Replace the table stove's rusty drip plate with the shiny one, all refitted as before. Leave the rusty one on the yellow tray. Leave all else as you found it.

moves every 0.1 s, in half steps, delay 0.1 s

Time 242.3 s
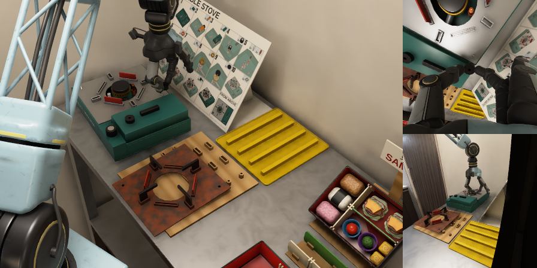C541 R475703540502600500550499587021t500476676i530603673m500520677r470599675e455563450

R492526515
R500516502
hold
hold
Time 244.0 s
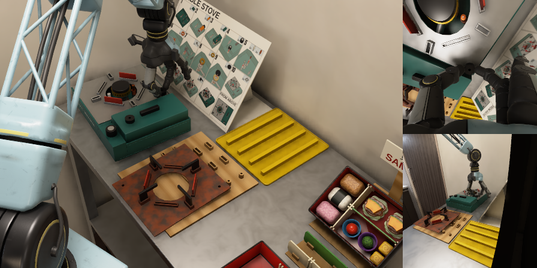C541 R474711543502600500552499585021t500476676i530603673m500521677r470595676e454569455

R502506500
R500498498
R502498498
hold
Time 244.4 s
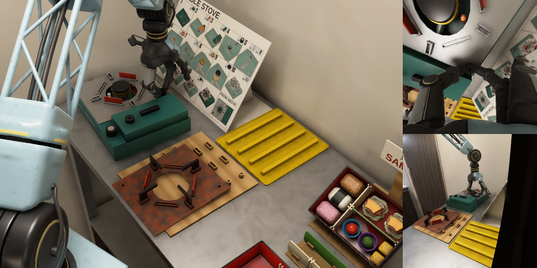C541 R473712543502600500552499585021t500477676i530603673m500521678r470595676e453569455

hold
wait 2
R502500498500542500500
R502500498500584500500
R500502500500598500500t500506498m500490497
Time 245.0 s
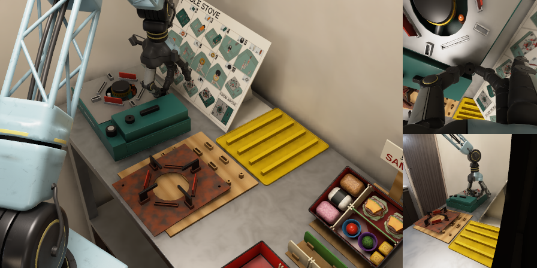C541 R474712543502600500562499578021t500477676i530603673m500521678r470595676e452569455

R500502500502600500500t500505498i500506496m500491497
R500502500502578500500t500503499i500502499m500496499
R500506502500542500500t500501500i500500501m500501500
R500506502500490500500t500499500
